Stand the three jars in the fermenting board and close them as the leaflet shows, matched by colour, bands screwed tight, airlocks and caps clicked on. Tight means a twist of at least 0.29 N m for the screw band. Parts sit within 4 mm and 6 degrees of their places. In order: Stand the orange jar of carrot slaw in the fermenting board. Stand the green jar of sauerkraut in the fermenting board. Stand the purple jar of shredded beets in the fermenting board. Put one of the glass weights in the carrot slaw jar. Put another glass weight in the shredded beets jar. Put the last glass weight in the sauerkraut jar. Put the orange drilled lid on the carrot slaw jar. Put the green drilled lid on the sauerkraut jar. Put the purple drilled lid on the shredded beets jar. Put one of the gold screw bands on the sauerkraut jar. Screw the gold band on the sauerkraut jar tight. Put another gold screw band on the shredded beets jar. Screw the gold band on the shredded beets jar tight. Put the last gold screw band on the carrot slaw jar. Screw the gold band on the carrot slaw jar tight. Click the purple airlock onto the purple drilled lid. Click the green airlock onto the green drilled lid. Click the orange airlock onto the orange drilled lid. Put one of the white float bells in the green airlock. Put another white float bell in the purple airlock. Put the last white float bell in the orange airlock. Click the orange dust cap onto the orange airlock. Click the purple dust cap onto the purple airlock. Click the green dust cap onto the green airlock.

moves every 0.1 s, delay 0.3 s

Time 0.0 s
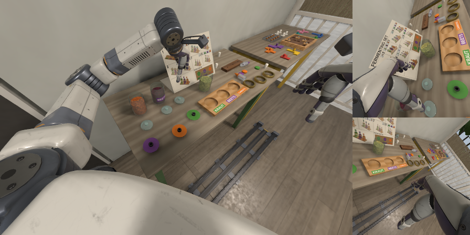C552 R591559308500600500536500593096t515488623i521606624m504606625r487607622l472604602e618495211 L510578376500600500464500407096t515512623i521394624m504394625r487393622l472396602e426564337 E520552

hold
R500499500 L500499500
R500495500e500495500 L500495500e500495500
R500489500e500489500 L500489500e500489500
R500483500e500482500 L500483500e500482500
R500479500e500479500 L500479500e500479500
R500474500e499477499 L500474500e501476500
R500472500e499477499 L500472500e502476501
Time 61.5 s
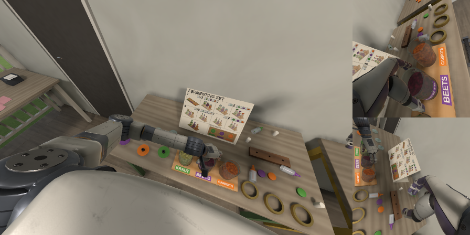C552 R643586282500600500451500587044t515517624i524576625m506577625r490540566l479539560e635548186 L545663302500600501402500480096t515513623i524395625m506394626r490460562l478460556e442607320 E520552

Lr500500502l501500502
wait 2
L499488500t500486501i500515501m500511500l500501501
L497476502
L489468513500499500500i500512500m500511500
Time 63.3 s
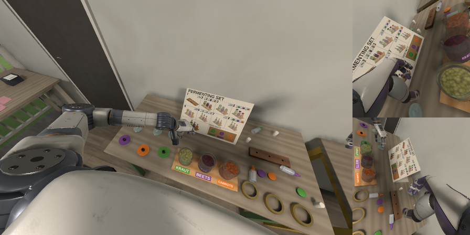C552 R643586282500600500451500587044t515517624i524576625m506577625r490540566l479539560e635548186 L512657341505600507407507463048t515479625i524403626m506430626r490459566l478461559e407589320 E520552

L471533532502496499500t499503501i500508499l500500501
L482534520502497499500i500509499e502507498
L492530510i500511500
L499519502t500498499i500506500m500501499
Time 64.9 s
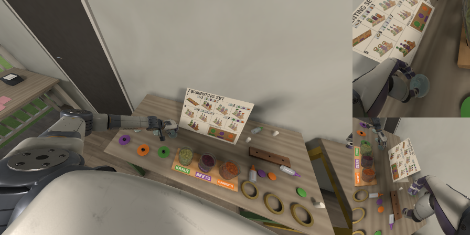C552 R643586282500600500451500587044t515517624i524576625m506577625r490540566l479539560e635548186 L496684358506599511411511457031t515476624i523430625m506430625r490460566l479461560e407595316 E520552

L500501500
Lt500496500i500505500m500504500
hold
Lt500495500i500505500m500504500
Lt500496500i500505500m500504500
Lt500496500i500505500m500504500
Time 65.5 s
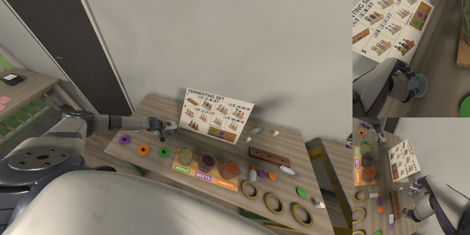C552 R643586282500600500451500587044t515517624i524576625m506577625r490540566l479539560e635548186 L496685358506599511411510457025t515473624i523434625m506433625r490460566l479461560e407595316 E520552

Li500505500m500504500
Lt500501500i500505500m500504500
Li500500499m500504501
Li500500499m500504500
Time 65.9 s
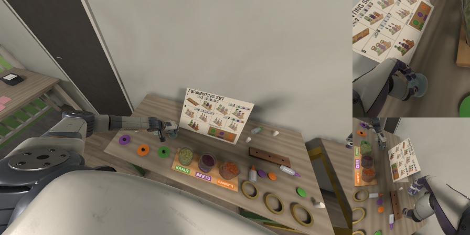C552 R643586282500600500451500587044t515517624i524576625m506577625r490540566l479539560e635548186 L496685358506599511411510456018t515471624i524438626m506437625r490460566l479461560e408595316 E520552

Lt501497499i500503499m500500499
Lt501491498i499506499m500502498r500500498l500500499
Lt501486496i499508498m500504497r500500497l500500497
Lt501490498i499506499m500504499l501500497
Lr500500497
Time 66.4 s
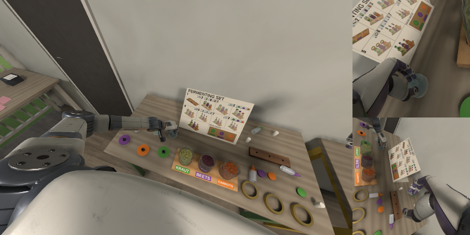C552 R643586282500600500451500587044t515517624i524576625m506577625r490540566l479539560e635548186 L496685358506599511411511456016t515471624i524440625m506439625r490460566l479461559e407595316 E520552

Li499507498m499504499r500500497l501499498
Lt501490498m499504498l500500498
L500499500t501489497r500500497l500500498
L500491500r500500497l500500498
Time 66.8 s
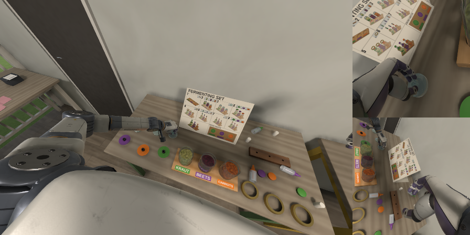C552 R643586282500600500451500587044t515517624i524576625m506577625r490540566l479539560e635548186 L496685358506599511411511456015t515470624i524441626m506440625r490460562l479461556e407595316 E520552

L500480500i498507498l500499498
L503464499t502488496m500504498r500499497l500499498
L507453494500501500500l500499498
L516448488500503500500t502487496i498509497m500505498
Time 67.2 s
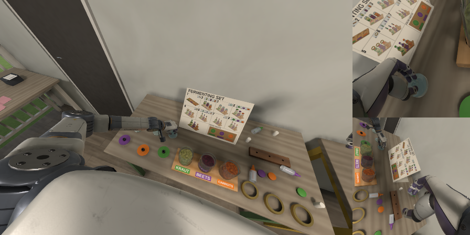C552 R643586282500600500451500587044t515517624i524576625m506577625r490540566l479539560e635548185 L496683358506599511411510456014t514470624i525441626m506440625r491460559l479460554e406593316 E520552

L525452480500505500500r499499499l500499499
L534461473500506500500
L539468468500507500500r499499499e515499511
L543477465499508500500
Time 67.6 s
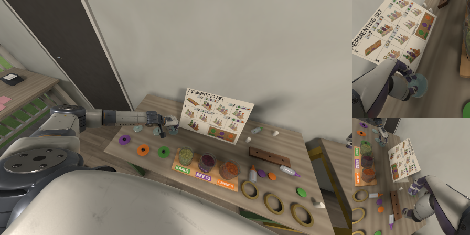C552 R643586282500600500451500587044t515517624i524576625m506577625r490540566l479539560e635548186 L500665355507599511410511459014t514469624i524441626m506440625r491459557l479459552e403587318 E520552

L544483464500509500500
L546488462499509500500
L546488463500509500500
L547489463500509500500
